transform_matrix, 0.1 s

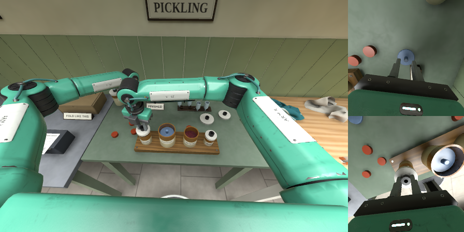R 457 166 143, 1 0 -100, -23 -97 0, 24. L 702 260 56, 0 0 -100, 97 -23 0, 31. Base. Camera 135 6 590, 67 2 -75, 3 -100 0
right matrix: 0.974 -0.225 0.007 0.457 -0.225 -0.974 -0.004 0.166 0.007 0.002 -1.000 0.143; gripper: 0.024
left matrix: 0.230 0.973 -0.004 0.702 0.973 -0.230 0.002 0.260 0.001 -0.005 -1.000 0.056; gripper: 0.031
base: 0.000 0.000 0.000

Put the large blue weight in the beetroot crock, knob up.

right matrix: 0.974 -0.226 0.009 0.457 -0.226 -0.974 0.002 0.166 0.008 -0.004 -1.000 0.140; gripper: 0.019
left matrix: 0.230 0.973 -0.004 0.702 0.973 -0.230 0.003 0.260 0.002 -0.005 -1.000 0.056
base: 0.000 0.000 0.001
